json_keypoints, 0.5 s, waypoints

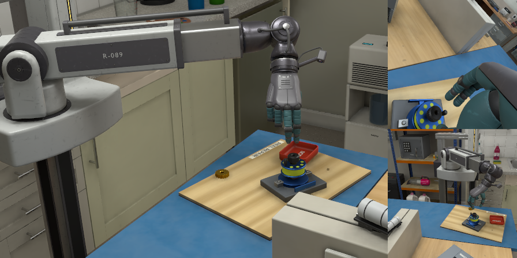R 579 302 143, 2 1 -100, 52 -85 0, 36, tips 15 22 122, 24 73 123, 6 74 123, -9 32 78, -18 32 70. Camera 1248 -819 751, -59 69 -41, 77 63 -6
{"arm": {"points": [576.2, 300.2, 263.4, 564.0, 325.7, 143.4, 593.4, 277.8, 143.4], "thumb": [15.0, 22.0, 122.2], "index": [23.7, 72.9, 122.8], "middle": [5.9, 73.5, 122.8], "ring": [-8.8, 31.7, 78.3], "little": [-18.1, 32.5, 70.4]}}

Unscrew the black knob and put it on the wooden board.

{"arm": {"points": [587.9, 290.1, 241.0, 565.3, 305.7, 120.8, 611.8, 273.6, 121.2], "thumb": [14.8, 22.2, 121.9], "index": [23.7, 73.6, 122.8], "middle": [5.9, 73.7, 122.9], "ring": [-8.8, 31.6, 77.7], "little": [-18.3, 33.0, 70.6]}}
